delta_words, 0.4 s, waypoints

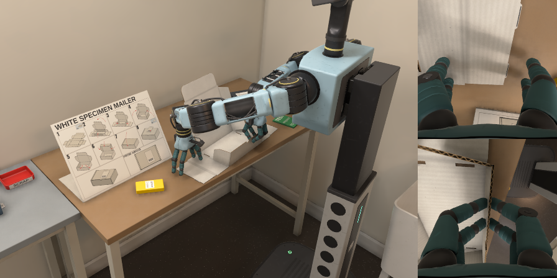R 206 934 1491, 0 100 1, 81 1 -58, 0, tips 19 -5 126, 19 7 128, -19 5 127, -19 -7 127. L -78 964 1345, 8 99 -6, -57 0 -82, 112, tips 18 66 131, 19 -64 132, -19 -66 131, -19 66 131. Base. Camera 991, 0 53 85, 100 -1 0

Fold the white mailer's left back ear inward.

R down 4 ccw 1t500512494i500471480m500476483r500528480 L right 51 up 4 away 41 tipaway 8 tipleft 11t500500500i500488495m500500500 B500500500
